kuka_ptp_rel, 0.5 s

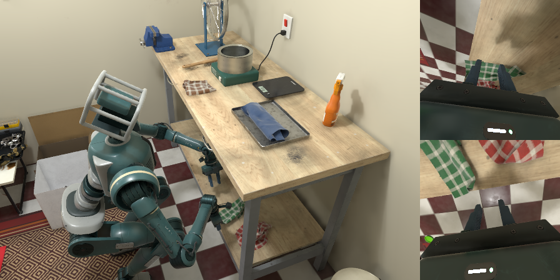R joints 24 35 -54 106 -148 82 49, 403 -154 341, 21 5 -98, 7 -100 -3, 37. L joints 47 31 -67 80 -110 65 -40, 493 106 359, 6 -37 -93, 99 17 -1, 38. Torso joints 10. Base. Camera 42 -1081 1647, 27 75 -61, 94 -34 -1

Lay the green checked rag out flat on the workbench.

R: PTP_REL {A1 1.58, A2 -9.05, A3 1.61, A4 -7.12, A5 -2.42, A6 8.59, A7 14.07}
